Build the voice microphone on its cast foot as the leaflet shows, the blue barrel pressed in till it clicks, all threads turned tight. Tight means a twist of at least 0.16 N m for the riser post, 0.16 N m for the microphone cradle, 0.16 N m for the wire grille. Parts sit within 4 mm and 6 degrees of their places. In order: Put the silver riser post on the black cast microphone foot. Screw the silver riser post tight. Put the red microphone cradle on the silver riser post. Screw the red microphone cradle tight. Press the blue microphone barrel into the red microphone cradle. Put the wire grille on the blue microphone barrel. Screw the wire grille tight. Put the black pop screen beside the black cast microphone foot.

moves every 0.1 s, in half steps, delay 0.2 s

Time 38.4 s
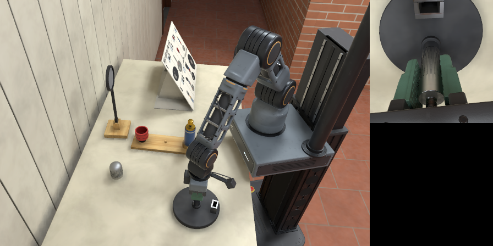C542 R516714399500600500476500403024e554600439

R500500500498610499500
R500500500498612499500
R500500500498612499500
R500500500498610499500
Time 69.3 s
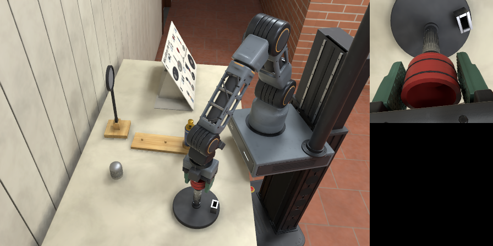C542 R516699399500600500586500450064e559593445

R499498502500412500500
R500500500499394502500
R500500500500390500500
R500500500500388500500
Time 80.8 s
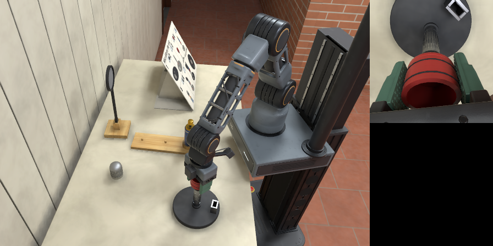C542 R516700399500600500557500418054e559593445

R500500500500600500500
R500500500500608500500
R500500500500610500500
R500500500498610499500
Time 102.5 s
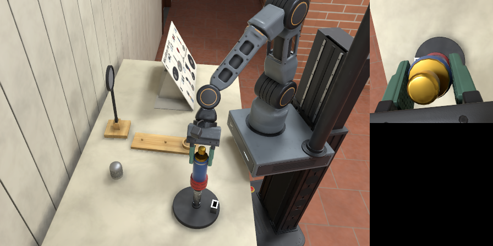C542 R516674398493581442401501514044e575583467

R499524502
R499526502
R497524500
R499516502
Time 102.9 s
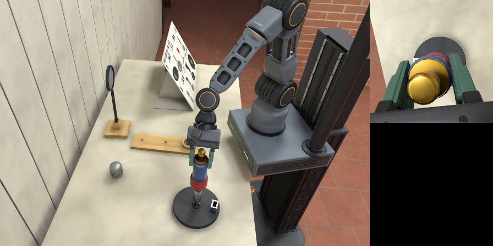C542 R516677398492581441401501514044e573583466

hold
hold
R499506502
R499502502
R499498502
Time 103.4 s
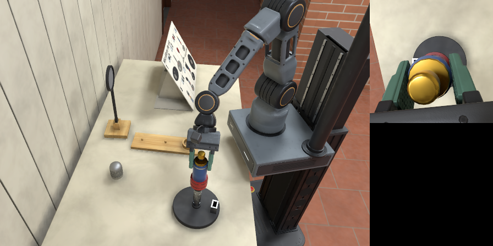C542 R516679398492581442401501514044e572584465

R499494502
hold
hold
R499496502502500501528
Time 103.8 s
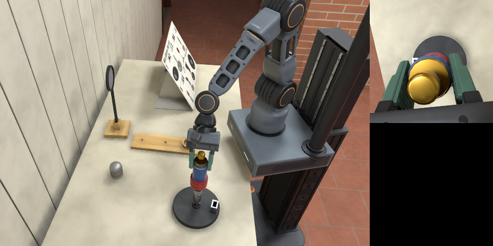C542 R516679398493581442401501514044e572584465

hold
hold
hold
hold
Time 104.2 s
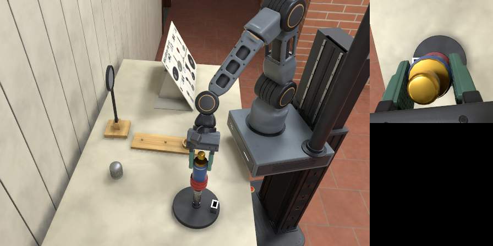C542 R516679398493582443401501514044e572584465

hold
R500500500
hold
hold
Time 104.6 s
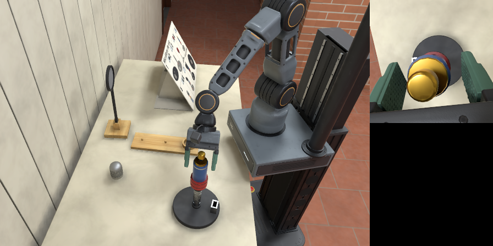C542 R516678398492582443401500514072e572584465

hold
R500496510
R503488522
R505478536
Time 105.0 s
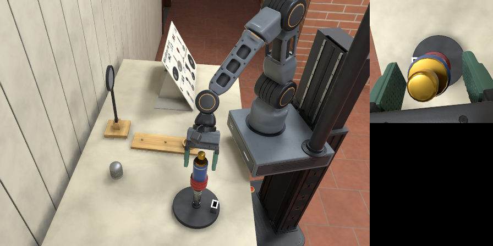C542 R516678398492582443401500514072e573584465

R506472549
R500472557502504497500
R489478562508508493503
R462494557513512490500
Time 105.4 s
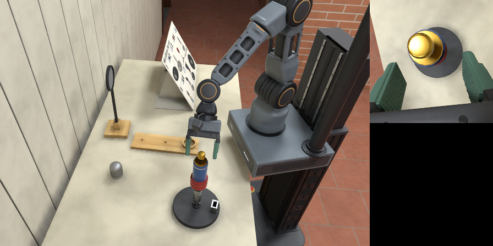C542 R517673407492582443401500514072e578582470

R437514548517516488500
R420534537517518488500
R410544530518518489500
R407546528518518489500
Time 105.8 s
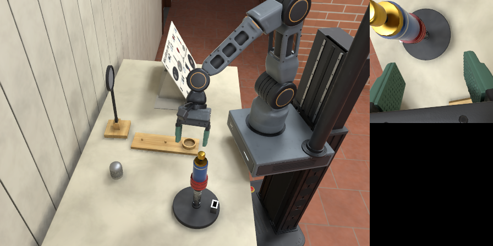C542 R508673419494587452403506524075e577582472

R405548526517518490500
R405548526519518492500
R406546525519518492500
R406546525518520493500
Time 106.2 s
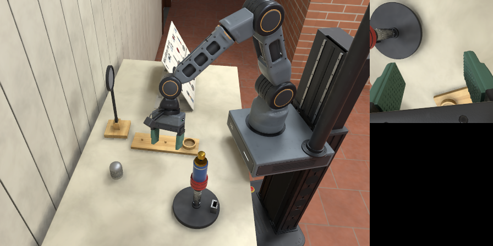C542 R488683425496593464408510538075e558588466

R405548526519520494500
R405548526519520494500
R408548526519520494500
R414554525518520496500
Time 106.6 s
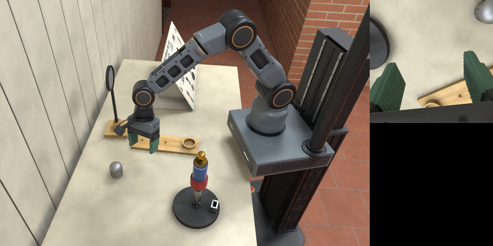C542 R467693432498598478415509552075e540598462

R422560521518520496500
R441568516518518496500
R459572512517518498500
R478558506512512501500
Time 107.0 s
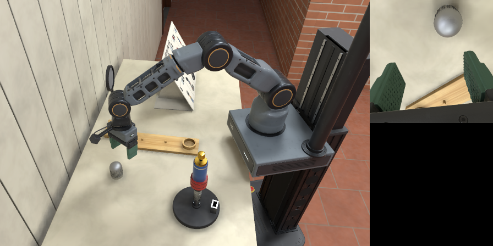C542 R450704437500600492424505565075e525615459

R492540501506506502500
R498520499
hold
hold
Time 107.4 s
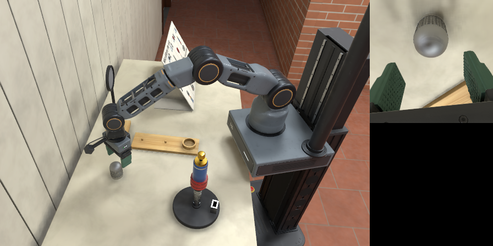C542 R446715439500600500430500571075e519626457

hold
R494510495
R487522490
R482538487501500498500
R482546487
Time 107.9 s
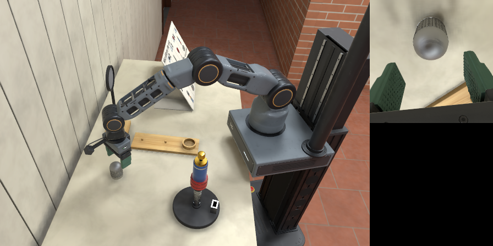C542 R445716438500600500429500571075e518628457

R490552493
R497552498
R500542500
R500528500
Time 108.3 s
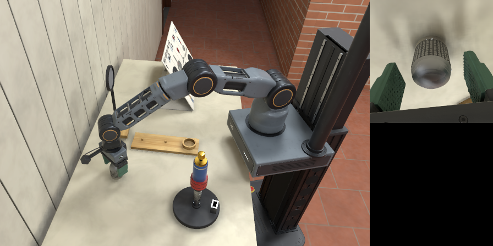C542 R442726436501600500429500571075e515638455

R500512500
R500504500
hold
R500500500500500500460
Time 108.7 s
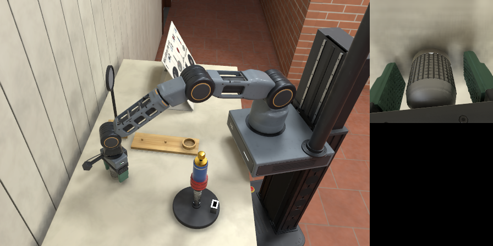C542 R442732436501600500429500571075e514642455

R500500500500500500460
R500500500500500500460
hold
R500500500500500500460
R500498500500500500460
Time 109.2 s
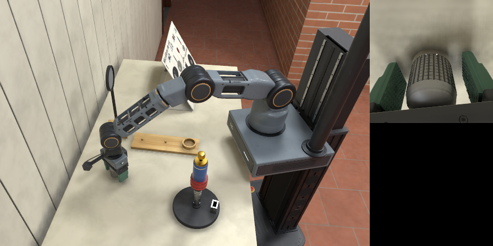C542 R442732436500600500429500571067e514642455

R500498500500500500460
R500500500500500500490
R500500500500500500490
R500500500500500500490
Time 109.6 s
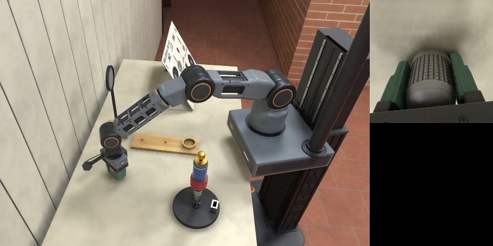C542 R442732435501600500429500571046e514642455

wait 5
R499486502
R499468502500498500500
R500438500500490500500
R503416500500484500500
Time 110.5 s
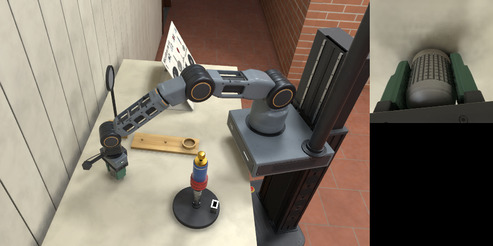C542 R442730436500600500429500571046e514642455

R508402499500480500500
R516398499500476500500
R528398499500474500500
R543404500500472500500
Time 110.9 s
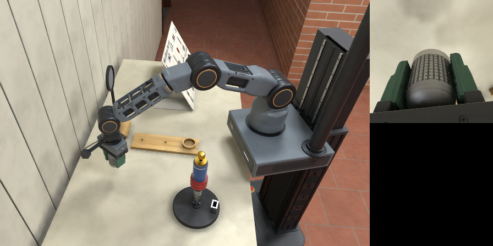C542 R443712435500600500421500561046e517630456

R558414499501472498500
R571424496501474498500
R582436494501474498500
R592444494501476498500
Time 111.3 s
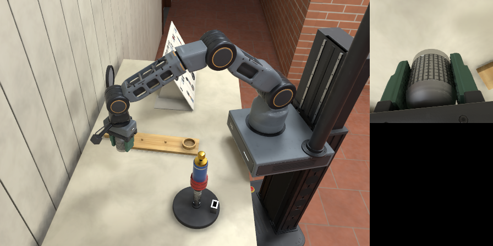C542 R453692435500600500410500544046e527613457

R594450491500476500500
R595454484498476499500
R592456474500476497500
R589456464501476498500
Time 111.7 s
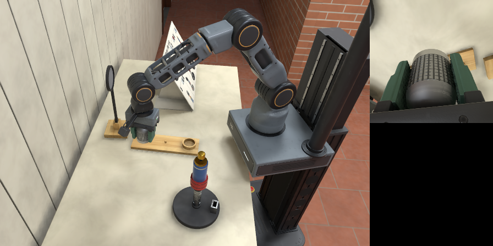C542 R473680433499600500403499526046e544597460

R586454455501474498500
R582454447501474498500
R576454439498476499500
R570456433498476499500
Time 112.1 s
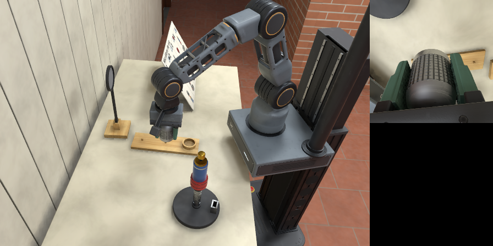C542 R492670424499600500400499507046e559588461

R568458429500476497500
R567462428501476498500
R558476433500478500500
R549496444498478499500
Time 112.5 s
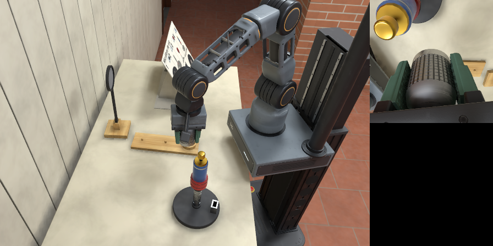C542 R507660410500600501401500489046e569585461

R530526463498484499500
R514544481498492499500
R505540494500496500500
R502528501500498500500
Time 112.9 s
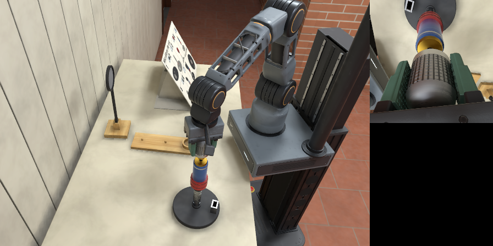C542 R516662400500600500403500476046e571585459

R502514501
hold
hold
hold
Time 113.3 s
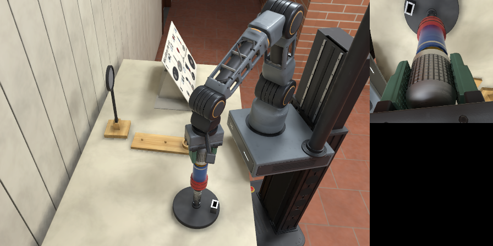C542 R516667399500600500403500474046e570586457

R499504502
R498508503
R499510502
R500510500
R500510500
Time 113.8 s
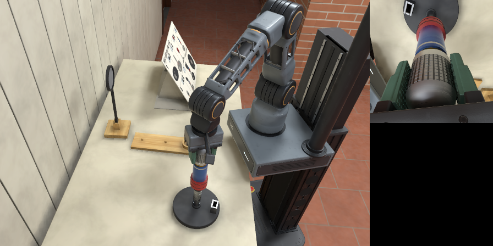C542 R516668400500600500403500474046e569586457

R500510500
hold
hold
R497506500500544500500
R497506500500588500500
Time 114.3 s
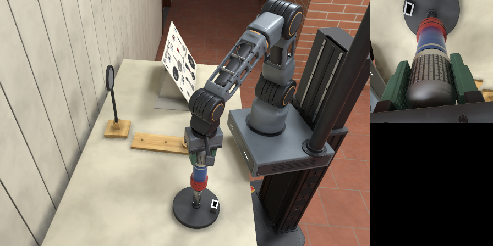C542 R516670400500600500403500474046e569586456

R500506500500604500500
R500506500500604500500
R498506499500604500500
R498506499500606500500
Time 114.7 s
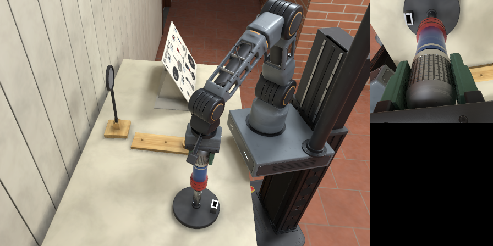C542 R516670400500600500403500525046e569586456

R500506500500606500500
R499506502500606500500
R497506500500606500500
R498506499500604500500
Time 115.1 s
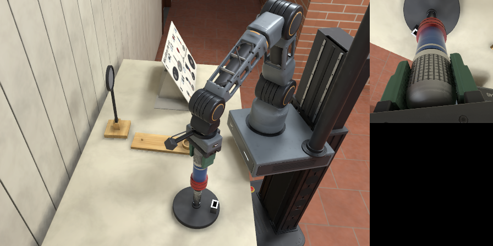C542 R516670399500600500449500586046e569586456

R500506500500604500500
R499504502498606499500
R499502502498606499500
R500502500500604500500
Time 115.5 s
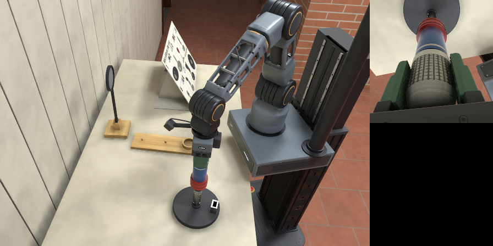C542 R516670399500600500525500597046e569586456

R500500500500604500500
R500500500498604499500
R500498500498604499500
R500498500500604500500
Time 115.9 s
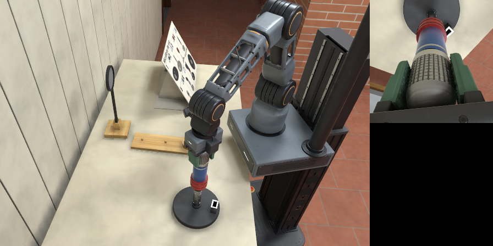C542 R516670400500600500586500550046e569586456

R500496500500604500500
R500496500498598499500
R500494500498560499500
R500494500500522500500
